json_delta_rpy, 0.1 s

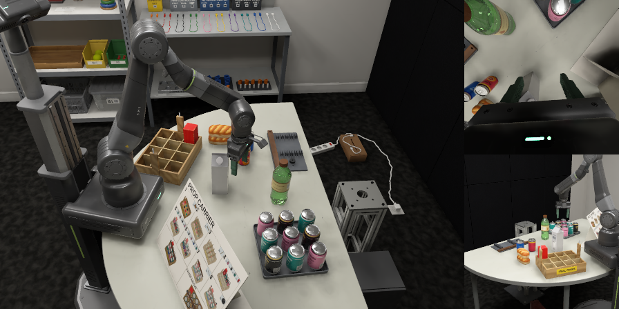R 468 138 244, -1 1 -100, -27 -96 -1, 72. Base. Camera 649 -879 1184, -15 74 -65, 98 22 2

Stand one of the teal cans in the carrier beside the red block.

{"arm": {"position": {"x": 19.2, "y": -20.7, "z": -0.1}, "rotation": {"roll": -0.1, "pitch": 0.0, "yaw": -0.6}}}
